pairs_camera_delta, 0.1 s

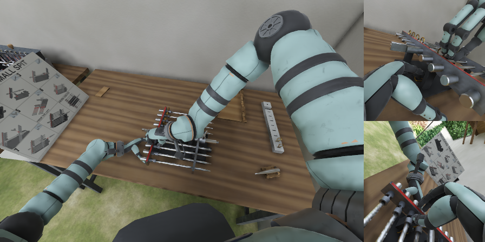R -105 87 577, -19 51 84, -95 -32 -2, 16, tips 13 25 104, 18 54 105, 4 53 106. L -134 135 640, 84 54 9, -40 72 -58, 81, tips 13 10 103, 18 -89 104, 5 -91 105. Base. Camera 612, 2 -63 -78

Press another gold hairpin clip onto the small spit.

R: position x=+0 y=+0 z=+0 grip=+1 thumb thumb_x=+0 thumb_y=+0 thumb_z=+0 index index_x=+0 index_y=+0 index_z=+0 middle middle_x=+0 middle_y=+0 middle_z=+0 | L: position x=-8 y=+0 z=+0 rotation rx=-0.3 ry=-0.1 rz=+0.1 grip=-1 thumb thumb_x=+0 thumb_y=+0 thumb_z=+0 index index_x=+0 index_y=+0 index_z=+0 middle middle_x=-3 middle_y=+0 middle_z=+0 | base forward=+0 left=+0 turn_left=+0.0
